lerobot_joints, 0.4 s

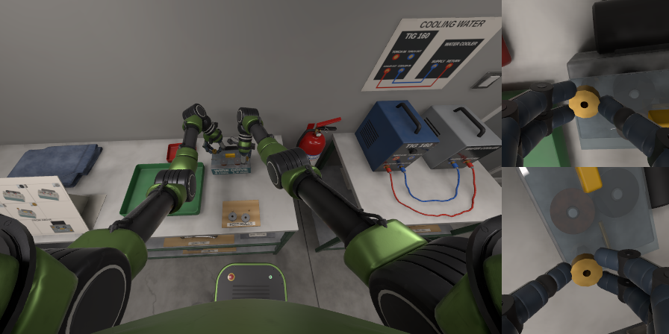R joints -21 54 28 20 -110 36, 648 24 962, 8 -2 -100, 97 -22 9, 18, tips 0 -19 145, 12 16 146, -12 16 146. L joints 1 42 51 34 -99 82, 696 190 964, 1 10 -99, -18 -98 -10, 17, tips 0 19 145, 12 -16 146, -12 -16 145. Torso joints 731. Base. Head 0 57. Camera 106 0 1724, 54 0 -84, 0 -100 0
{"right_j1.pos": -20.9, "right_j2.pos": 53.6, "right_j3.pos": 27.9, "right_j4.pos": 19.8, "right_j5.pos": -110.5, "right_j6.pos": 35.9, "right_grip.pos": 14, "right_thumb_x.pos": 0.0, "right_thumb_y.pos": -18.7, "right_thumb_z.pos": 144.7, "right_index_x.pos": 11.5, "right_index_y.pos": 16.1, "right_index_z.pos": 145.7, "right_middle_x.pos": -11.5, "right_middle_y.pos": 16.2, "right_middle_z.pos": 146.0, "left_j1.pos": 1.4, "left_j2.pos": 41.7, "left_j3.pos": 50.8, "left_j4.pos": 33.6, "left_j5.pos": -98.6, "left_j6.pos": 81.9, "left_grip.pos": 14, "left_thumb_x.pos": 0.0, "left_thumb_y.pos": 18.7, "left_thumb_z.pos": 144.7, "left_index_x.pos": 11.5, "left_index_y.pos": -16.0, "left_index_z.pos": 145.6, "left_middle_x.pos": -11.5, "left_middle_y.pos": -15.8, "left_middle_z.pos": 145.5, "t1.pos": 731.3, "forward.pos": 0.0, "left.pos": 0.0, "turn_left.pos": 0.0, "pan.pos": 0.0, "tilt.pos": 57.1}

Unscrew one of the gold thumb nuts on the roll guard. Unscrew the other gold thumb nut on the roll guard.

{"right_j1.pos": -20.9, "right_j2.pos": 53.5, "right_j3.pos": 28.0, "right_j4.pos": 19.7, "right_j5.pos": -110.5, "right_j6.pos": 35.9, "right_grip.pos": 2, "right_thumb_x.pos": 0.0, "right_thumb_y.pos": -8.7, "right_thumb_z.pos": 141.7, "right_index_x.pos": 11.5, "right_index_y.pos": 10.6, "right_index_z.pos": 143.7, "right_middle_x.pos": -11.5, "right_middle_y.pos": 10.1, "right_middle_z.pos": 143.9, "left_j1.pos": 0.1, "left_j2.pos": 31.6, "left_j3.pos": 68.5, "left_j4.pos": 22.1, "left_j5.pos": -72.9, "left_j6.pos": 138.9, "left_grip.pos": 2, "left_thumb_x.pos": 0.0, "left_thumb_y.pos": 6.5, "left_thumb_z.pos": 140.6, "left_index_x.pos": 11.5, "left_index_y.pos": -8.6, "left_index_z.pos": 143.2, "left_middle_x.pos": -11.5, "left_middle_y.pos": -9.7, "left_middle_z.pos": 143.4, "t1.pos": 731.5, "forward.pos": 0.0, "left.pos": -0.1, "turn_left.pos": 0.0, "pan.pos": -0.1, "tilt.pos": 57.0}
